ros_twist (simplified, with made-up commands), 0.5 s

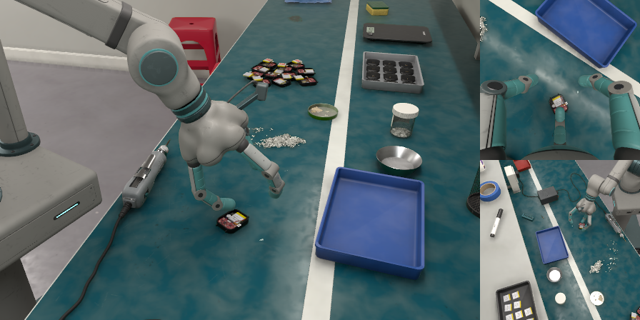R 422 326 79, 34 36 -87, 43 -88 -20, 86, tips 0 -57 179, 44 25 178, -44 25 179. Camera 767 -227 554, -47 70 -54, 83 55 0

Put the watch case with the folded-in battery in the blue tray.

twist: {linear: {x: -0.020, y: -0.027, z: -0.026}, angular: {x: -0.45, y: 0.22, z: 0.36}}
gripper: {position: 0.057}
thumb: {thumb_x: 0.000, thumb_y: 0.029, thumb_z: -0.007}
index: {index_x: -0.024, index_y: -0.013, index_z: -0.020}
middle: {middle_x: 0.024, middle_y: -0.013, middle_z: -0.021}
